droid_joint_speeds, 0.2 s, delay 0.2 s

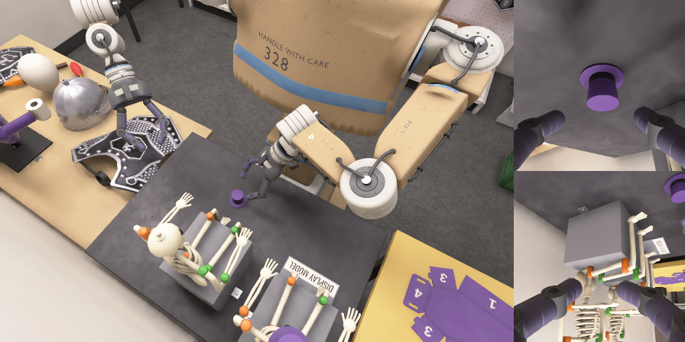R joints 84 81 -84 130 -40 6 -7, 381 -241 250, 41 65 -64, -85 53 0, 28, tips 0 -22 146, 0 22 146. L joints 71 -3 -106 116 -70 -59 67, 281 -39 71, 43 -40 -81, 68 73 0, 56, tips 0 36 146, 0 -37 147. Torso joints 523. Base. Camera 610 195 832, -43 -27 -86, -52 85 0

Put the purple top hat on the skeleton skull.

[0.00, 0.00, 0.00, 0.00, 0.00, 0.00, 0.00, 0.78, 0.000, 0.000, 0.000, 0.000, 0.000, 0.000, -0.06, 0.13, -0.32, -0.43, 1.20, 0.05, -1.11, 0.63, 0.000, -0.025, 0.000, 0.000, 0.025, -0.002, -0.001, 0.000, 0.000, 0.00]
